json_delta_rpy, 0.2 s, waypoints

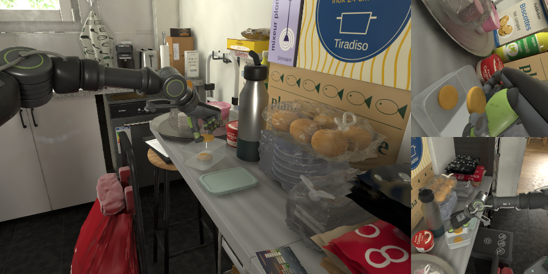R 648 -355 1000, -4 -34 -94, 99 -10 -1, 28, tips 18 21 98, 19 79 98, 6 50 63, -12 47 57, -26 45 52. Camera -65 -634 1320, 86 34 -38, 37 -93 0

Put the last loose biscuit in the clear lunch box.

{"arm": {"position": {"x": 10.5, "y": 6.1, "z": -2.3}, "rotation": {"roll": 0.1, "pitch": -0.4, "yaw": 0.0}, "grip": 0.15, "thumb": {"thumb_x": 0.2, "thumb_y": 4.9, "thumb_z": -1.8}, "index": {"index_x": 0.6, "index_y": -4.0, "index_z": -0.6}, "middle": {"middle_x": 0.0, "middle_y": 0.0, "middle_z": 0.5}, "ring": {"ring_x": 0.0, "ring_y": 0.0, "ring_z": -0.3}, "little": {"little_x": 0.3, "little_y": -0.7, "little_z": 0.9}}}
